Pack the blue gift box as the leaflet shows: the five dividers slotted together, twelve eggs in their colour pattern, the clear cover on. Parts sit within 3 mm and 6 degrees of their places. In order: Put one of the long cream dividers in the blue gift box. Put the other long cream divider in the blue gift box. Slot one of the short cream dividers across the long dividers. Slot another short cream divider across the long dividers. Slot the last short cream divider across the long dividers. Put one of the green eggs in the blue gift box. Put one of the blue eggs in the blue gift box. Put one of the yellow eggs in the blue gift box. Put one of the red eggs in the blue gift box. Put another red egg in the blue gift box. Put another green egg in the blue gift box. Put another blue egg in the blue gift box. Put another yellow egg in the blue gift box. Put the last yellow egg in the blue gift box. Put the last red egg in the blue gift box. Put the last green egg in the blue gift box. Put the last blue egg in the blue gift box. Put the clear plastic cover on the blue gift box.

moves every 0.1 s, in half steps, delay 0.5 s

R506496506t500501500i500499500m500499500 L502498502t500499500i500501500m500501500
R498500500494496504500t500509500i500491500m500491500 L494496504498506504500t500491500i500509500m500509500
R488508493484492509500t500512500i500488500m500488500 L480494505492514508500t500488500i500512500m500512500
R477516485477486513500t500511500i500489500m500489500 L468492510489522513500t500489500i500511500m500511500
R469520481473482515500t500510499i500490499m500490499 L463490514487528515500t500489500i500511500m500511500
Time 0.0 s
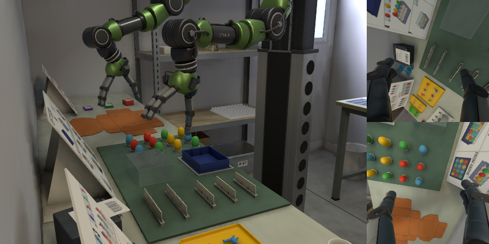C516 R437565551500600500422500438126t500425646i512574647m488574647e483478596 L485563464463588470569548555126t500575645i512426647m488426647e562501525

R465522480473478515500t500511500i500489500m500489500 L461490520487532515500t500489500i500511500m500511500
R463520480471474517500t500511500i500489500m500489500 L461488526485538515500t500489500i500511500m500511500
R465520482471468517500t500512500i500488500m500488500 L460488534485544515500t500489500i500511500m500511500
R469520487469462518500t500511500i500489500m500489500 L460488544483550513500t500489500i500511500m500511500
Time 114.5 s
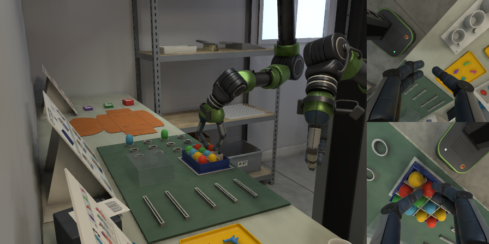C516 R519602526500600500592500462016t500483645i512516647m488515647e598541578 L565573418500600500454500411016t500517646i512484646m488484646e646540474

Rt500504499i500496499m500496499
R500496500t500499500i500499500m500499500
Rt500498500i500502500m500502500
R500494502t500497500i500503500m500503500
R498478504500502500500t500497500i500504500m500504500
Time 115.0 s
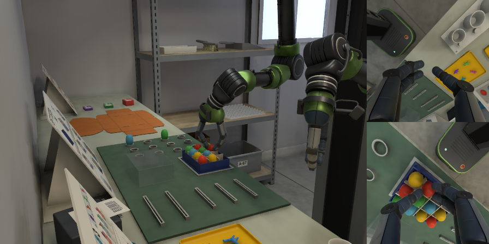C516 R519602526500600500592500462016t500483645i512516647m488515647e598541578 L565573418500600500454500411016t500517646i512484646m488484646e646540474

R493458512500504500500t500494500i500507500m500508500
R474452537500508500500t500496500
R451458564500512500500t500497500
R432474589500514500500
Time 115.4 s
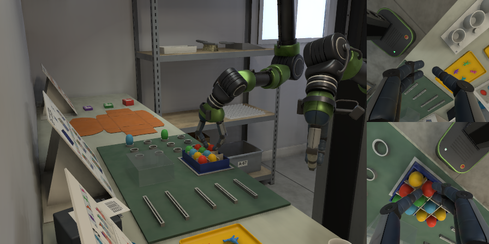C516 R519602526500600500592500462019t500480645i512517647m488517647e598541578 L565573418500600500454500411016t500517646i512484646m488484646e646540474

R421486604500516500500t500499500i500501500
R415494610500516500500
R413498612500518502500
R413500614502518502500
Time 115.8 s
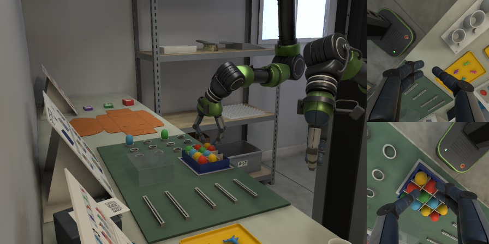C516 R514595532500600500591500458031t500475645i512524647m488524647e599541577 L565573418500600500454500411016t500517646i512484646m488484646e646540474

R413500614502518502500
R413500614502518502500
R413500612502516502500
R415504610502516502500
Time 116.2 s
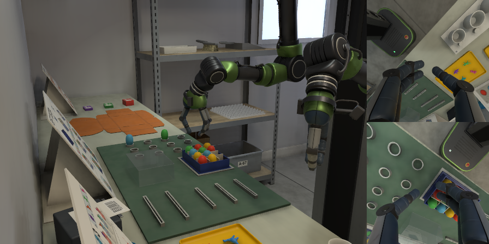C516 R500594549501600499586499450033t500475645i512524647m488525647e597542570 L565573418500600500454500411016t500517646i512484646m488484646e646540474

R421510602502516502500
R438520583502514500500
R455528560500510500500
R474528535
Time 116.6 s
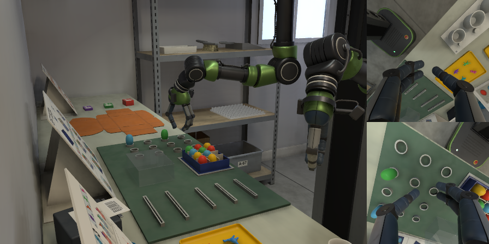C516 R488594565500600499582499442033t500475645i512524647m488525647e588543565 L565573418500600500454500411016t500517646i512484646m488484646e646540474

R487524519
R496516508502502502500
hold
hold
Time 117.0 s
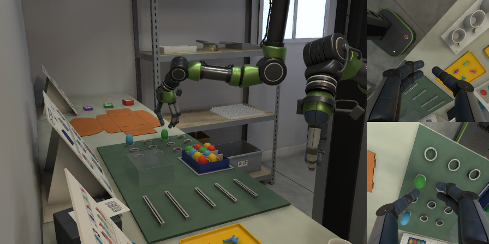C516 R477597579501600500577499436033t500474645i512524647m488525647e576543565 L565573418500600500454500411016t500517646i512484646m488484646e646540474

R502500500
hold
hold
R502512500t500505500i500495500m500495500
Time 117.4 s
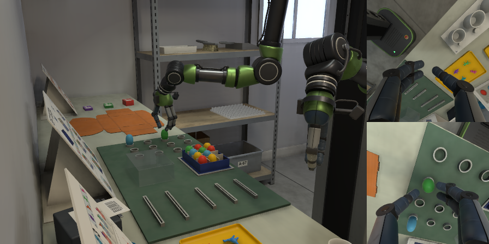C516 R475600582500600500576500435033t500475645i512524647m488525647e574542565 L565573418500600500454500411016t500517646i512484646m488484646e646540474

R502522500
R502524500i500495500m500495500
Rt500505500i500494500m500494500
Rt500505500i500495500m500495500
R502502502i500494500m500494500
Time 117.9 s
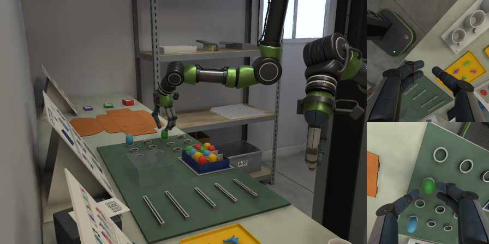C516 R475601582500600500576500435029t500477645i512522647m488523647e574542565 L565573418500600500454500411016t500517646i512484646m488484646e646540474

Rt500499500i500499500m500497500
Rt500503499i500497499m500497499
Rt500507498i500495498m500496498
R502500500t500510496i500494497m500494497
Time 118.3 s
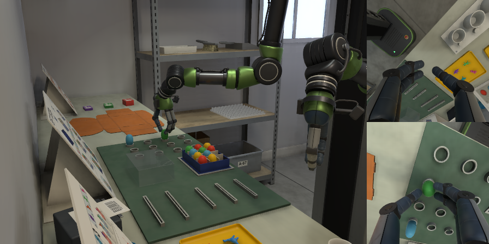C516 R475604582500600500576500435019t500481645i512517647m488517647e574542565 L565573418500600500454500411016t500517646i512484646m488484646e646540474

R502496500t500508497i500495498m500495498
R502488500i500495498m500494498
R502466500500498500500i500494498
R504444498500496500500m500493498
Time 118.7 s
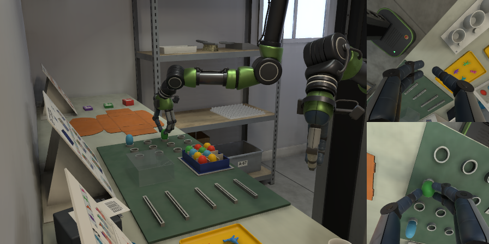C516 R475604582500600500576500435017t500482645i512516647m488516647e574542565 L565573418500600500454500411016t500517646i512484646m488484646e646540474

R513418485500492500500
R526408467500490500500
R549424438500488500500
R568452413500486500500
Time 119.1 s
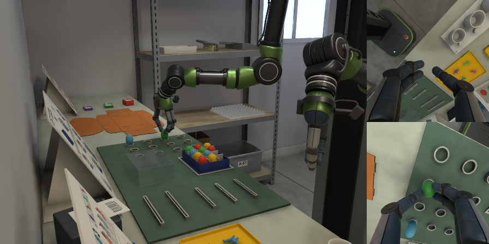C516 R475603582500600500576500435016t500483645i512516646m488516647e574542565 L565573418500600500454500411016t500517646i512484646m488484646e646540474

R581478396498486500500
R587492388498486500500
R587498386498486498500
R588500384500486498500
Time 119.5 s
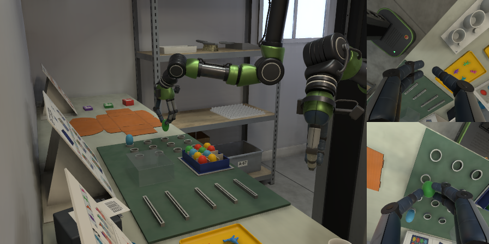C516 R478590577500600500579501439016t500483645i512516646m488516647e578543565 L565573418500600500454500411016t500517646i512484646m488484646e646540474

R588502384500484498500
R588502384498484500500
R589502386498486500500
R587502386498486500500
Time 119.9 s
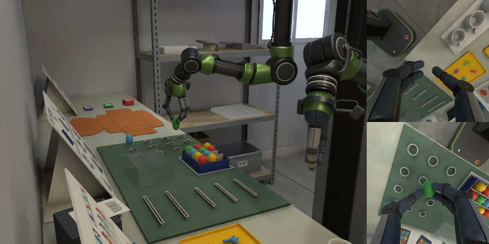C516 R493587558500600500584501446016t500483645i512516646m488516647e590543566 L565573418500600500454500411016t500517646i512484646m488484646e646540474

R589504386498486498500
R585508388498486498500
R572522406498488498500
R555536427498490498500
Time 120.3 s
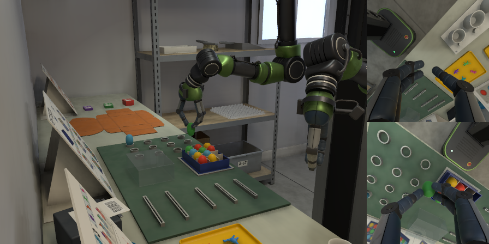C516 R505587541499600501588501452016t500483645i512516646m488516647e597542572 L565573418500600500454500411016t500517646i512484646m488484646e646540474

R534550456
R519554477
R508552492
R504548498
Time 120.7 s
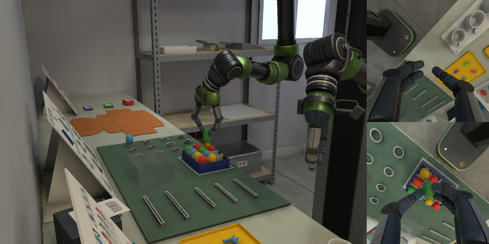C516 R518588524499600501591501459016t500483645i512516646m488516647e596541576 L565573418500600500454500411016t500517646i512484646m488484646e646540474

R502538500
R502528500
hold
hold
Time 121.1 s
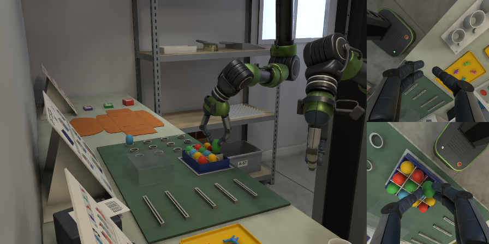C516 R522597518500600500592500462016t500483645i512516646m488516647e594542577 L565573418500600500454500411016t500517646i512484646m488484646e646540474

R500502502
hold
hold
hold
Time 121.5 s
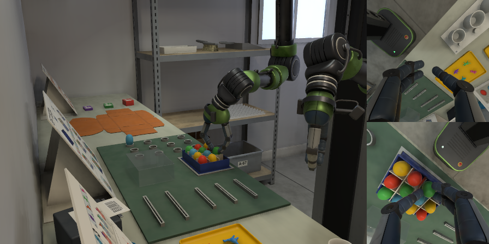C516 R522602518500600500592500462015t500483645i512516646m488516647e594542577 L565573418500600500454500411016t500517646i512484646m488484646e646540474

hold
hold
R502498500t500503499i500497499m500496499
Rt500499500i500499500m500499500
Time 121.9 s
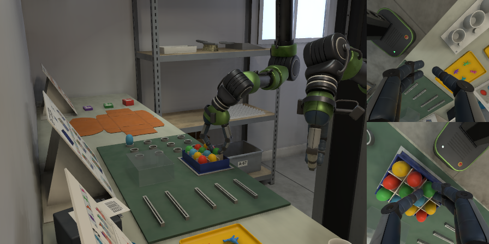C516 R522602518500600500592500462016t500483645i512516646m488516647e594542577 L565573418500600500454500411016t500517646i512484646m488484646e646540474

R502496500t500499500i500502500m500502500
R500492502t500498500i500503500m500503500
R494472504t500497500i500505500m500504500
R483454513500502500500t500493500i500508500m500507500
R449450530500504500500t500495500i500506500
R414462552500506500500t500496500
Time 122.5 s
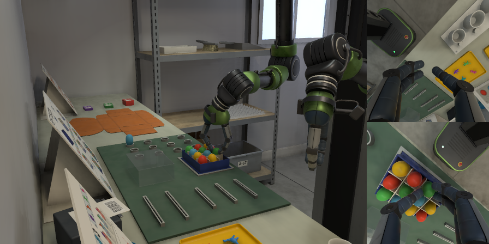C516 R522602518500600500592500462018t500482645i512516647m488517647e594542577 L565573418500600500454500411016t500517646i512484646m488484646e646540474

R385478570500506500500
R372490580502508502500
R366494585502508502500
R364498585502508502500
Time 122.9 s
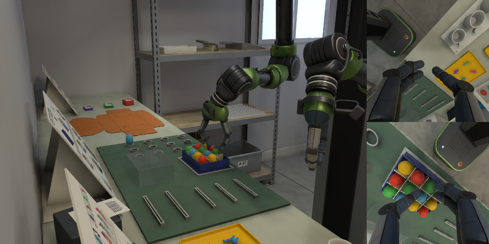C516 R520597520500600500592500461029t500476645i512523647m488523647e594542576 L565573418500600500454500411016t500517646i512484646m488484646e646540474

R362498587500508502500
R362498585500510502500
R362498587500510502500
R364498587502508502500
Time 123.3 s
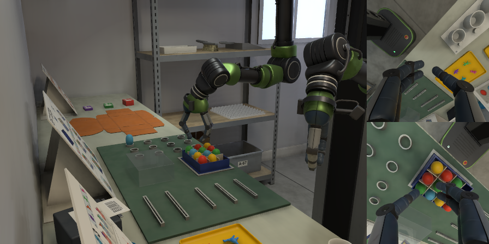C516 R500594531501600500590499457032t500475645i512524647m488525647e590543568 L565573418500600500454500411016t500517646i512484646m488484646e646540474

R364498585502508502500
R364500585502508502500
R366502583500508502500
R374506578500508502500
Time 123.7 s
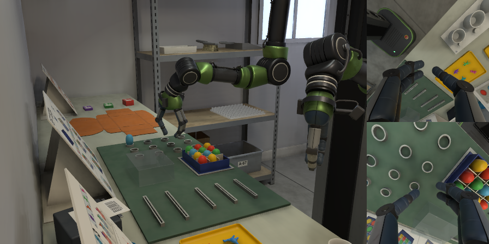C516 R478594544501600499588499453033t500475645i512524647m488525647e575543562 L565573418500600500454500411016t500517646i512484646m488484646e646540474

R397518565500508502500
R424528548
R455530528
R477526513
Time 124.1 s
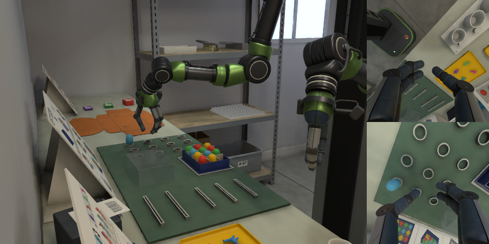C516 R456594557501600500586499449033t500475645i512524647m488525647e556539561 L565573418500600500454500411016t500517646i512484646m488484646e646540474

hold
hold
hold
R502500500
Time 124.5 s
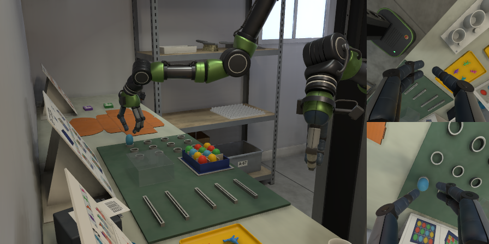C516 R441599566501600499584499446033t500475645i512524647m488525647e542533562 L565573418500600500454500411016t500517646i512484646m488484646e646540474

hold
hold
R502510502t500504500i500495500m500494499
R502522502
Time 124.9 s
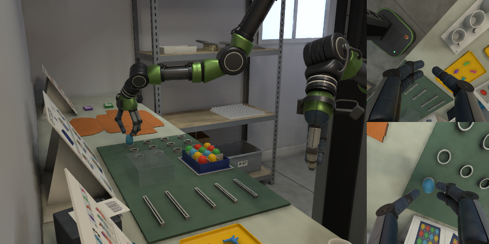C516 R440600567500600500584500446033t500475645i512524647m488525647e541532562 L565573418500600500454500411016t500517646i512484646m488484646e646540474

R502522502i500495500m500494500
R502516502t500504500i500495500m500495500
Rt500504500i500495500m500496500
Rt500504500i500495500m500495500
Rt500504500i500495500m500495500
Rt500501500i500499500m500499500
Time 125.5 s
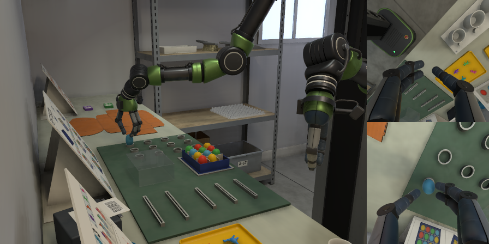C516 R440603567500600500584500446025t500478645i512520647m488521646e540532562 L565573418500600500454500411016t500517646i512484646m488484646e646540474

Rt500504499i500497499m500498499
Rt500507497i500495497m500495497
R502496500t500508496i500494497m500494497
R502488500t500509497i500493498m500493498
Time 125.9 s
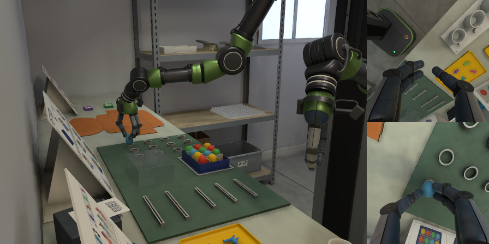C516 R440604567500600500584500446018t500481645i512516647m488516647e540532562 L565573418500600500454500411016t500517646i512484646m488484646e646540474

R502464500i500493498
R508436496500498500500t500507498
R525412483
R552404467500494500500
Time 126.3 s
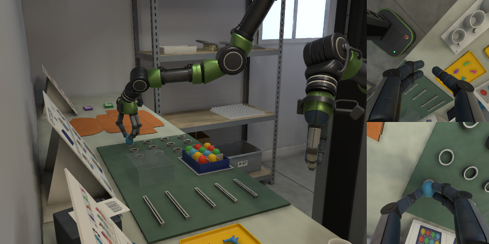C516 R440604567500600500584500446016t500482645i512515646m488516646e540532562 L565573418500600500454500411016t500517646i512484646m488484646e646540474

R583426446500494500500
R611458429500492500500
R626482416
R632494412500492498500
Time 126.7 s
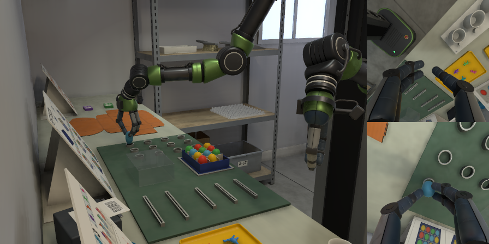C516 R441598567500600500584500447015t500483645i512515647m488516647e542533562 L565573418500600500454500411016t500517646i512484646m488484646e646540474

R634500411500492498500
R636502411500492498500
R636502411500494498500
R636502411500494498500
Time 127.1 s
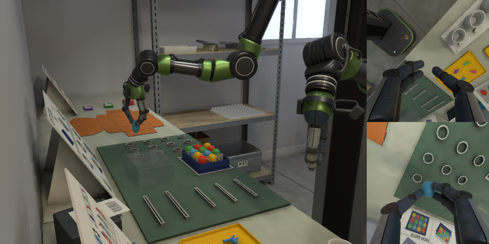C516 R453587558499600500586501449015t500483645i512515647m488516647e557539561 L565573418500600500454500411016t500517646i512484646m488484646e646540474

R636502411500494498500
R634502411498492498500
R634502413498492500500
R634502413498492500500
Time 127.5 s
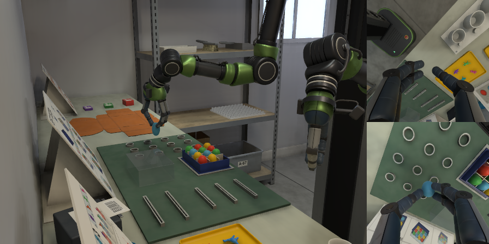C516 R474587544499600500588501453015t500483645i512515647m488515647e574542561 L565573418500600500454500411016t500517646i512484646m488484646e646540474

R634504413500492498500
R630508416500494498500
R613522426500494498500
R589538444
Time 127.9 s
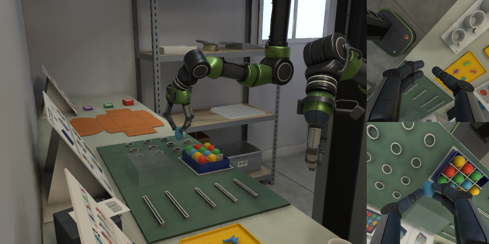C516 R498587528499600500590501457015t500483645i512515647m488516647e587543567 L565573418500600500454500411016t500517646i512484646m488484646e646540474

R556550463498496498500
R529556483
R512554493
R504548500
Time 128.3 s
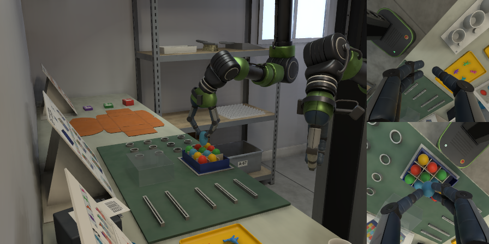C516 R517588516499600501592501460015t500483645i512515647m488516647e591542573 L565573418500600500454500411016t500517646i512484646m488484646e646540474

R502538500
R502528500
hold
hold
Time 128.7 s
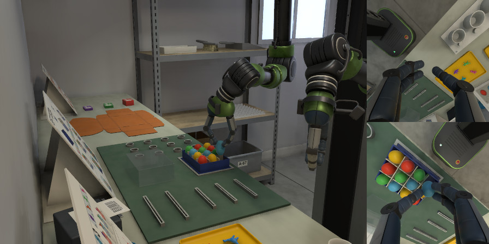C516 R525595510500600500592500462015t500483645i512515647m488516647e591542575 L565573418500600500454500411016t500517646i512484646m488484646e646540474

hold
hold
Rt500505498i500495498m500495498
R500496502t500502499i500498499m500498499
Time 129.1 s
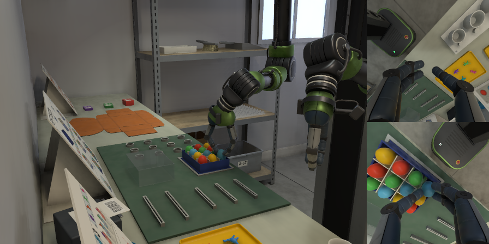C516 R526602510500600500593500462015t500483645i512515647m488516647e590542574 L565573418500600500454500411016t500517646i512484646m488484646e646540474

Rt500499500i500501500m500501500
R502494502t500498500i500502500m500502500
R502478502500498500500t500497500i500504500m500504500
R496456500502494500500t500496500i500505500m500505500
R474440495504484500500t500488500i500513500m500513500
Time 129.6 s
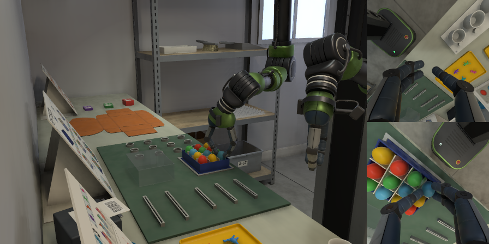C516 R526602510500600500593500462016t500482645i512515646m488516646e590542574 L565573418500600500454500411016t500517646i512484646m488484646e646540474

R447438491508472502500t500480501i500520500m500520500
R419454484510464502500t500474501i500526500m500525500
R397474481510460502500t500472500i500528500m500527500
R385490480510458500500t500472500i500528500m500528500
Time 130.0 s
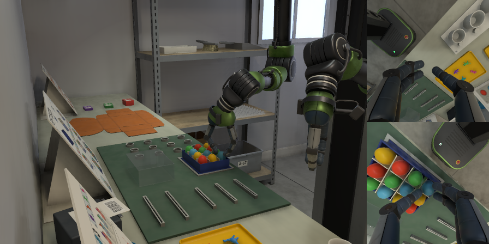C516 R526599510500600500593500463023t500479645i512519647m488519647e591542575 L565573418500600500454500411016t500517646i512484646m488484646e646540474

R381496480510456502500t500472499i500528499m500528499
R379498480510456502500t500481500i500521499m500522499
R379498480510456502500t500489499
R379498480510456502500
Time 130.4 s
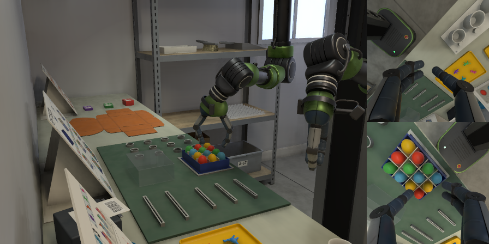C516 R515591508500600505598501479073t500453646i512544647m488544647e587543568 L565573418500600500454500411016t500517646i512484646m488484646e646540474

R381500480510458502500
R383504480510458502500
R389508479510460504500
R409516484508466504500
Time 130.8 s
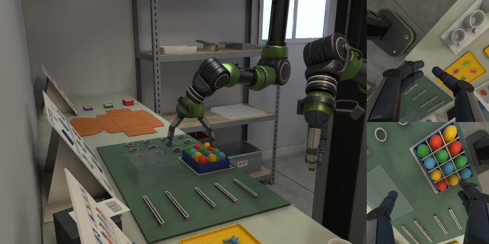C516 R493591504498599511600501507126t500426646i512573646m488574646e577542558 L565573418500600500454500411016t500517646i512484646m488484646e646540474

R433524489506472502500
R462524494
R480522497
hold
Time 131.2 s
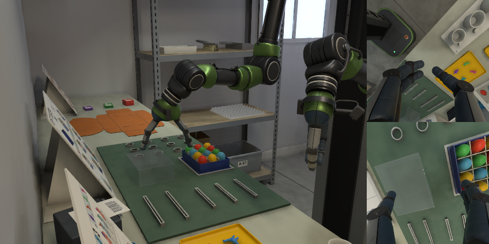C516 R476592501496599516596500527126t500425645i512574646m488574646e564540549 L565573418500600500454500411016t500517646i512484646m488484646e646540474

hold
hold
hold
R502520500t500505500i500495500m500495500
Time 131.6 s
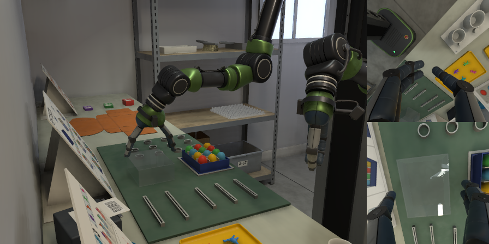C516 R467596499493598518592499538126t500425645i512574646m488574646e558537546 L565573418500600500454500411016t500517646i512484646m488484646e646540474

R500540500
R500550500t500505500i500495500m500495500
R500544500t500505500i500495500m500495500
R500528500t500505500i500495500m500495500
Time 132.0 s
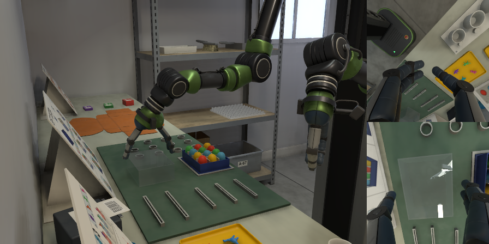C516 R467597499493598518592500539126t500425645i512574646m488574646e557537546 L565573418500600500454500411016t500517646i512484646m488484646e646540474

R502514500t500505500i500495500m500495500
Rt500505500i500499500m500496500
Rt500503501i500497501m500498501
Rt500508502i500493502m500494502
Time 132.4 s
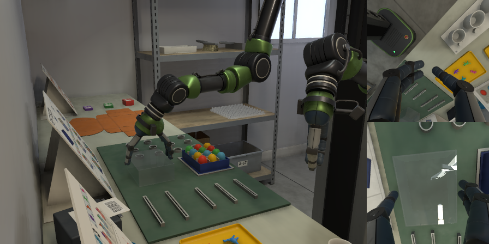C516 R467603499493598518592499538119t500431645i512567647m488568647e557537545 L565573418500600500454500411016t500517646i512484646m488484646e646540474

Rt500514503i500488502m500490502
Rt500515503m500489502
Rt500515502i500487502m500488502
hold
R502500502
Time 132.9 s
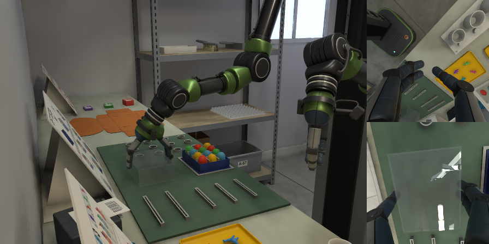C516 R466605499493598518592500539111t500436646i512564647m488564647e556537545 L565573418500600500454500411016t500517646i512484646m488484646e646540474

R502496502
R502490502
R502472502
R502450500
R502426502
R510408504
R535414516
R563430527
R590458540
